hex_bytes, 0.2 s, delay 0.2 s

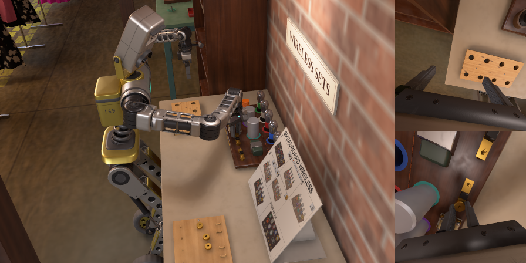R 95 1160 1604, 0 100 0, -77 0 -64, 22. L -127 1024 2002, 0 100 0, 9 0 -100, 110. Base. Camera 1216, -4 58 82, 100 7 0

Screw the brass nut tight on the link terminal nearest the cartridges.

7FF7F680080D7F5AD5E07800800800800800800000800800800
